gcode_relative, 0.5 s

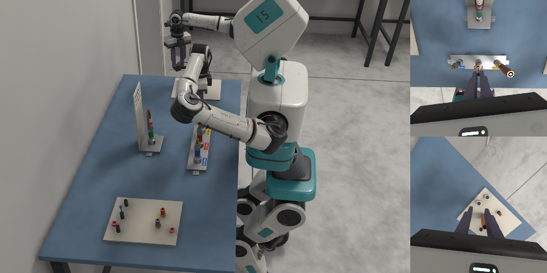R 545 -486 960, 0 0 -100, -76 -65 0, 35. L 337 4 1042, -1 0 -100, 26 -97 0, 9. Base. Camera 78 1370 2008, 13 -77 -62, -98 -18 1

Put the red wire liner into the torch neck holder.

T2 G91 G1 X0.2 Y0.7 Z-3.7 A-0.1 B0.1 C0.0 S5.6
